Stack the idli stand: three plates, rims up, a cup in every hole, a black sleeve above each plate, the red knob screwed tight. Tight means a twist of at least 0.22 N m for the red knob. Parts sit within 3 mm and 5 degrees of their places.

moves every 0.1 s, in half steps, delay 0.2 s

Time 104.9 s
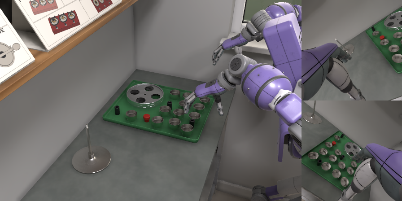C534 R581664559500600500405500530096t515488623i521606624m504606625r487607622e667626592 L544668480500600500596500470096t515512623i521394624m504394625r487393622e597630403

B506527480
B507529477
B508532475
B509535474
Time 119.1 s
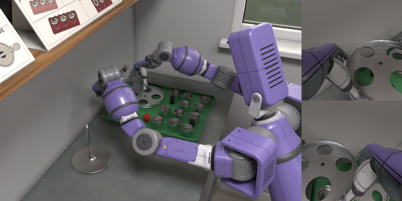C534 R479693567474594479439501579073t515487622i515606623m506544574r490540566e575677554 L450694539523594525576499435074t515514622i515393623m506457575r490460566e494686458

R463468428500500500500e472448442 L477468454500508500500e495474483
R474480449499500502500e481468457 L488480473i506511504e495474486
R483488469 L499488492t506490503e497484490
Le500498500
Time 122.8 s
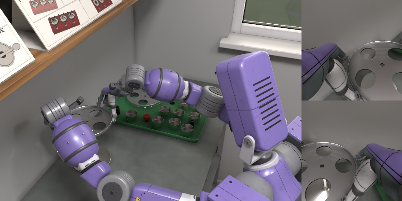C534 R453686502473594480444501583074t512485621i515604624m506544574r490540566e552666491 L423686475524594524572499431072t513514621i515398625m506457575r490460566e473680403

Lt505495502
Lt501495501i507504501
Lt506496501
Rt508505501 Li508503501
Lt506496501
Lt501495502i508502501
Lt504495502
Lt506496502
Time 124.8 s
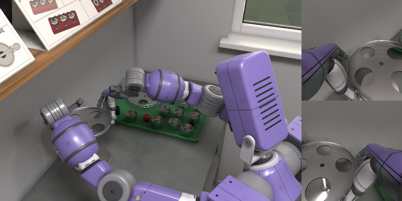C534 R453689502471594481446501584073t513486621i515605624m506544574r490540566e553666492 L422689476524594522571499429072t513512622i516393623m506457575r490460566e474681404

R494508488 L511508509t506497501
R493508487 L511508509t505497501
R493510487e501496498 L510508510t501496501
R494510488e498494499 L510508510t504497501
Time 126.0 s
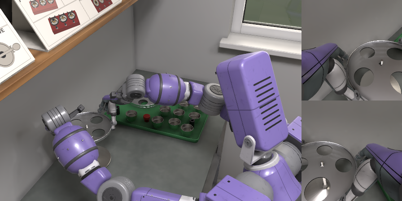C534 R453695502471594480446501584073t514486621i515605624m506544574r490540566e555667495 L422694476524594523570499429073t512512621i515392623m506457575r490460566e473685402

hold
Lt506496501
Lt506496501
hold
Lt501496501
R491512488 L511512509t504496502
R491530488t505505501 L511530509t506496502
R493548489 L510548510
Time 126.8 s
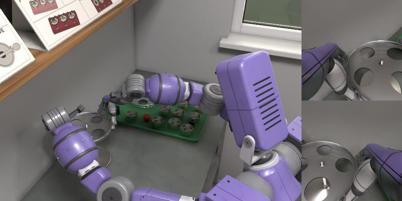C534 R453695502471594480446501584073t514486621i515605624m506544574r490540566e555667495 L422694476524594523570500429073t512512621i515392623m506457575r490460566e473686402

R493560489 L510560510
R493566489 L510566510
R493568487 L510570510
R493566487 L510568510t504496501i506501500
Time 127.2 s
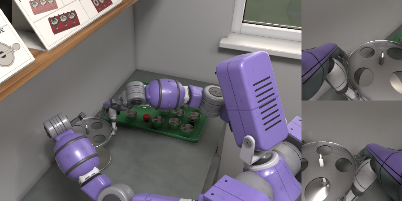C534 R453706502471594481446501584073t514487621i515605624m506544574r490540566e555673498 L422705476524595523570499429073t513512622i515392623m506457575r490460566e473694399

R493566487 L510566510t505496501
R493558489 L510558510t506496501
R493546489t505509503i505481505 L511546509t505492503i505502501
R494530488t505511504 L511532509t503490504i501507502m500500499
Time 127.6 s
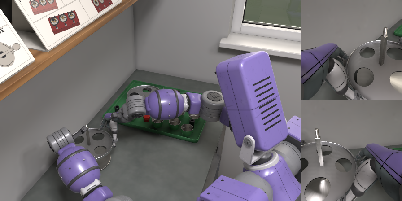C534 R453720502471594481446501584072t514487621i515605624m506544574r490540566e556680500 L422719476524595523570499429073t513512622i515392623m506457575r490460566e474702397

R493522487t505512504 L511524509t502486505i500511504m500500497r500500497
R493514487 L510514510t504487504
Rt506513504 Lt506487504m500500497r500500497
Rt506513504i505483504 Lm500500497r500500497
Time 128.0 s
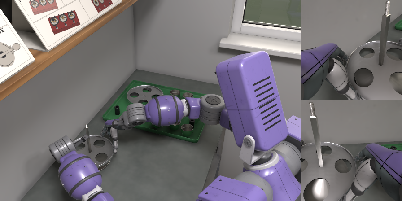C534 R453726502471594481446501584072t513486622i515603625m506544574r490540566e556683500 L422726476524594522570499429071t509511623i512394623m506456573r490460564e474705396

Ri505482504
Rt507511503i505484504 Lt507489503m500500497r500500498
R497500490500490500500t507508501i505488503 L503502505503510500500t503495502i502504502m500500499r500499500
R504500495500480500500t507507501 L497502500503520500500t500501500i500501500m500500502r500500502
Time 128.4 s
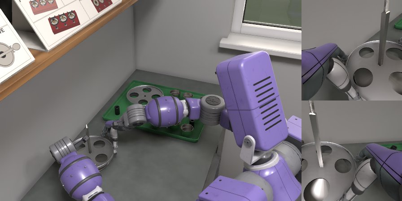C534 R453726502471594481446501584071t513487623i515602625m506544574r490540566e556683500 L422726477524594522570500428071t509510623i512394623m506456570r490460561e474705396

R510500500499474502500i505489503 L489500494500524500500i500501500r500500502
R515500504499472502500t503503500i505491502 L483498489500524500500t499502499i501500500
R517500508500480500500t499498500i504494502 L481498485500518500500t499502499
R515500507498490499500t496495500i502497501 L483498486t501502499
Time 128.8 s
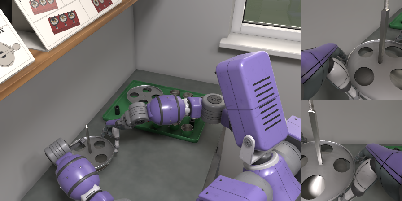C534 R455726503473594477436500577063t519493623i517599626m506544574r490540566e560684505 L420726476527594520560500420071t510511623i511393622m506456571r490460562e474701400

R514498508i502500500 L484498488t503502500i502501501m500500502r500500502
R514494508t497502501i501496500 L487494490t506499501i504505502m500500503r500500504
R509478507t499503501i497504499 L492478494t504495502i503506502
R505458504t499504501i495508498 L498460496t503496501i502503501
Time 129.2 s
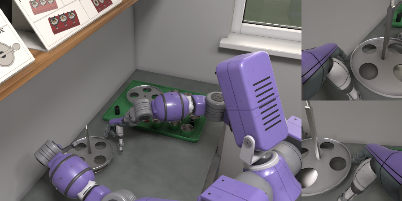C534 R458726505475594475431501573065t516488623i520593628m506544574r490540566e563684508 L417726473528594519555500417073t511513622i513393623m506456572r490460563e474697402

R514444508505498504500t500508500i495505497 L507446488499500502500t501498501
R532442517514496508500t500512500i498495498 L517440475496502505500i500500501
R550448527521492512500t500511500i499493499 L526444464497502508500
R564460532526488515500t500505500 L533454457497502508500i500500501e490510439
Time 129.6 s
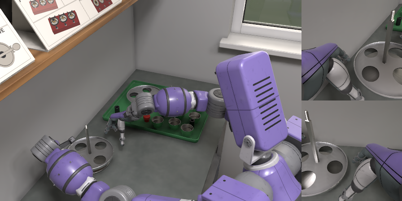C534 R461717507473594478431497572058t515496625i516595627m506544574r490540566e568678512 L417717470527595518555500417067t515509624i515398624m506456574r490460566e473694399

R570468534529488518500t500505500 L537464453495502506500e493510434
R574470538531488519500t500501500 L538466451495502506500
R574470538531488519500t500505500i500496500m500500499r500500499 L537466450495502506500
R574472538532488517500t500502500i500497500m500500501 L537464450495502506500
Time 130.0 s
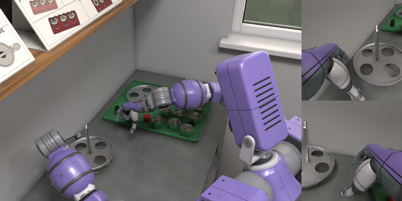C534 R474708515463593494427475564047t515505624i515590626m506544574r490540566e586676523 L424707461521597514554500416067t515509624i515399625m506456574r490460566e472697386

R573472537530488516500t500503500m499500500 L538466451495502506500
R573472540529486518500t500499500m500500501 L538466448494502508500
R573470540531486519500t500502500i500497500 L538466448494502508500
R572472538529488518500t500507500i500493500m500500498r500500498 L537466450497502508500
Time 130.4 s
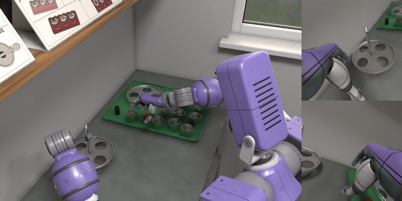C534 R491701525448585513427449546042t515508624i515587626m506544574r490540566e607678529 L433699449515598510553500415066t515509624i515399625m506456574r490460566e472696375

R562478531525490514500t500499500i500501500m500500499r500500499 L535466452495502506500
R547484524520492510500t500498500i500502500m500500501r500500501 L535466452494502508500
R528490517512496507500m500500501 L537466450494502508500
R511496506505498504500m500500501 L537466450495502506500
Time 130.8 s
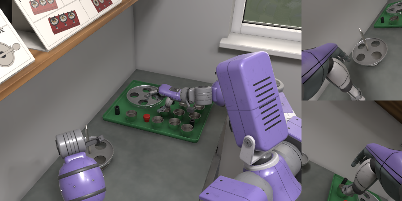C534 R503696532438575523431434530039t515510625i515584626m506544573r490540564e625682529 L440693440509599507552501415066t515509624i515399625m506456574r490460566e473694366

L537466450495502506500
L537466450494502508500
L533470457495502506500e509480469
L526476467496502505500e508482473
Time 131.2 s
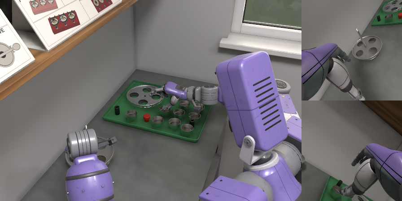C534 R506695533436573525432431527042t515508625i515586626m506544574r490540566e627682529 L448685429503600503551501414066t515509624i515399625m506456574r490460566e475691358

L514486478
hold
hold
L500500500
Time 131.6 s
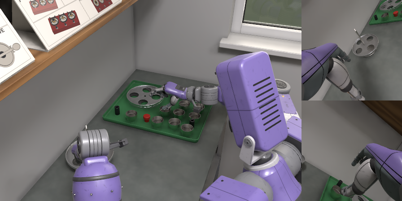C534 R506695533436573525432431527042t515507625i515586626m506544574r490540566e627682529 L453681422500600500550500414066t515509624i515399625m506456574r490460566e477688354

hold
R498500499498500499500
R498502496492500501500
R499504489482498504500
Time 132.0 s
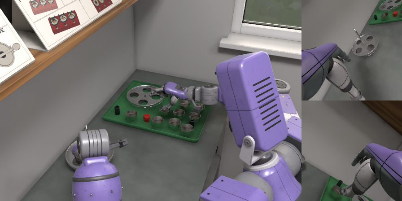C534 R505695533436573525432432527042t515507625i515586626m506544574r490540566e627682529 L453681422500600500550500414066t515509624i515399625m506456574r490460566e476688354

R498506480471496505500e503496500
R497506472459494506500e506494499
R496504466450494509500e506498499
R496504459439494510500e506502499
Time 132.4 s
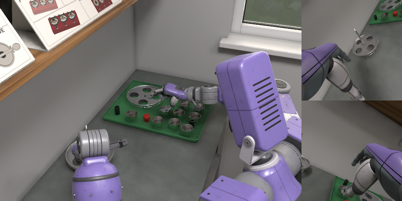C534 R505696529433574507433436539042t515507625i515586626m506544574r490540566e627682529 L453681422500600500550500414066t515509624i515399625m506456574r490460566e477688354

R496498454426494510500e503502500
R497486452415494512500e503504500
R499476453406494513500e506504499
R502466456398496514500e508506499
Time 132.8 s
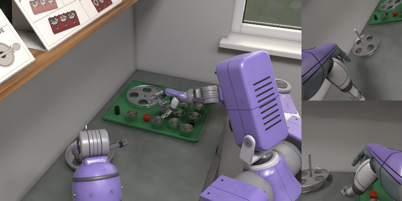C534 R504694517429562467435460565042t515507625i515586626m506544574r490540566e628683529 L453681422500600500550500414066t515509624i515399625m506456574r490460566e477688353

R502456461386496512500e508504499
R505448471376496512500e511502499
R505436487369498512500e511502499
R507432501365498511500e507504501
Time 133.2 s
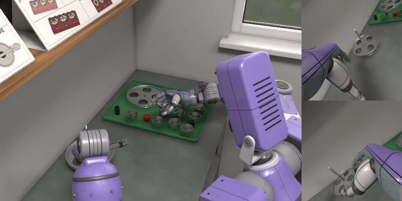C534 R504683508427511433434515574042t515507625i515586626m506544574r490540566e630683529 L453681422500600500550500414066t515509624i515399625m506456574r490460566e477688353

R508430519360498510500e507504501
R510434539355498511500e511506499
R514444557355498513500e507504498
R516458571352498514500e507504498
